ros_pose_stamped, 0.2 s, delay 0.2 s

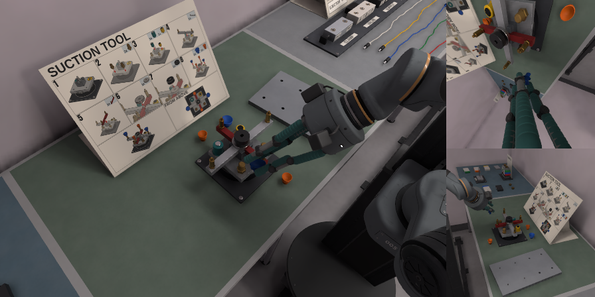R 272 -318 169, 53 -47 -70, -52 47 -71, 25. Camera 550 -136 675, -41 -41 -82, -71 70 0
pose: {position: {x: 0.2721, y: -0.3177, z: 0.1694}, orientation: {x: -0.374, y: 0.843, z: -0.352, w: 0.159}}
gripper: {position: 0.0249}

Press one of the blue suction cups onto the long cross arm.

pose: {position: {x: 0.3045, y: -0.3841, z: 0.1882}, orientation: {x: -0.354, y: 0.849, z: -0.362, w: 0.151}}
gripper: {position: 0.0000}
